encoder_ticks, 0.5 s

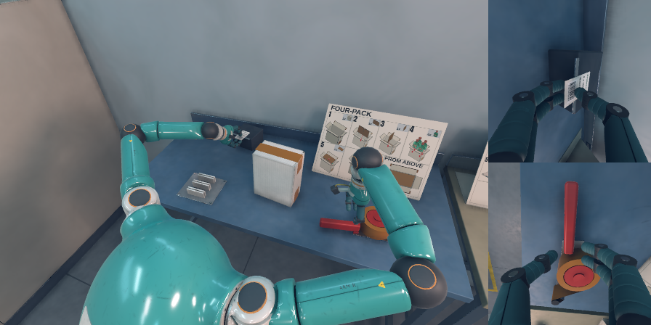R joints 126 80 -72 97 -79 101 -169, 545 -282 947, 7 -6 -100, 82 58 2, 36, tips 0 -27 146, 12 26 147, -12 26 147. L joints 121 93 -86 112 -125 56 68, 668 339 928, 78 8 -62, 61 5 79, 13, tips 0 16 146, 12 -15 147, -12 -14 147. Torso joints 323. Base. Camera -61 -374 1624, 56 53 -64, 65 -76 -5
3479,2956,1226,3147,1149,3199,128,36,0,-27,146,12,26,147,-12,26,147,3424,3103,1068,3320,622,2684,2823,13,0,16,146,12,-15,147,-12,-14,147,323,0,0,2048

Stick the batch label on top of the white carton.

3479,2957,1226,3148,1148,3199,128,36,0,-27,145,12,26,147,-12,25,146,3424,3104,1068,3319,622,2684,2823,0,0,8,145,12,-5,146,-12,-5,146,323,0,0,2048
